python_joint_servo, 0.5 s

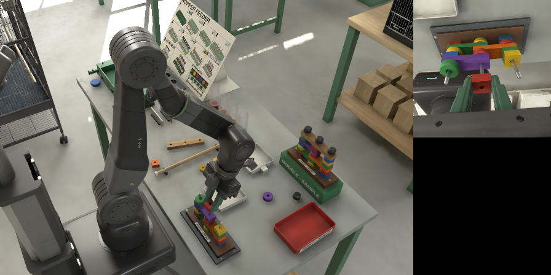R joints 7 20 115 -3 65 -7, 297 -107 146, -34 -1 -94, 3 -100 0, 26. Torso joints 464. Base. Camera -89 -707 1143, 37 60 -71, 86 -51 1
arm.servo_j([0.125, 0.357, 2.005, -0.058, 1.127, -0.119])
arm.gripper.move(0.026)
torso.move(0.464)
base.move(0.000, 0.000, 0.000)

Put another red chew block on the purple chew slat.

arm.servo_j([0.125, 0.432, 2.034, -0.061, 1.024, -0.112])
arm.gripper.move(0.000)
